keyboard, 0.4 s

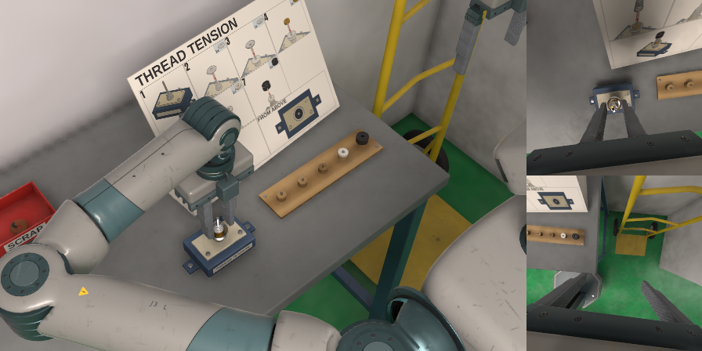R 421 857 963, 0 100 0, 81 0 59, 128. L -71 1017 684, 0 100 0, 77 0 64, 34. Base. Camera 1097, 1 79 62, 100 -1 0

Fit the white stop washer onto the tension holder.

L> d11 r35 w9
